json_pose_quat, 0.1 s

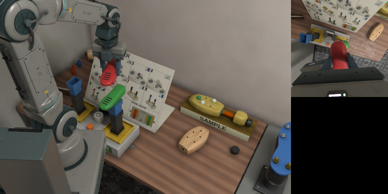R 301 -148 368, 0 0 -100, -15 -99 0, 43. Base. Camera -573 -309 1059, 73 3 -68, 5 -100 1
{"arm": {"position": [0.301, -0.148, 0.368], "rotation": [0.002, 0.997, -0.077, -0.002], "gripper": 0.043}, "base": [0.000, 0.000, 0.000]}

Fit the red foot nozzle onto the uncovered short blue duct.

{"arm": {"position": [0.324, -0.102, 0.354], "rotation": [0.000, 0.989, -0.149, -0.001], "gripper": 0.038}}
